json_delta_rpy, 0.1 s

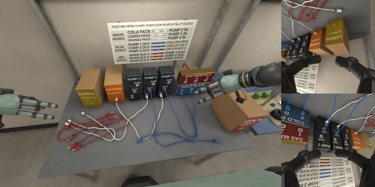R 492 -389 332, 54 38 -75, -58 82 0, 25, tips 0 -23 129, 23 101 131, 0 20 130, -23 98 133. L 492 388 335, 54 -39 -74, 58 82 -1, 26, tips 0 23 129, 23 -102 129, 0 -21 131, -23 -96 135. Base. Camera 131 -10 740, 66 -9 -74, -13 -99 0

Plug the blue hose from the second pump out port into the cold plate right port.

{"right": {"position": {"x": 0.0, "y": 0.7, "z": 0.2}}, "left": {"position": {"x": -0.2, "y": 0.7, "z": -0.1}}, "base": {"forward": -0.1, "left": -1.5, "turn_left": -0.1}}
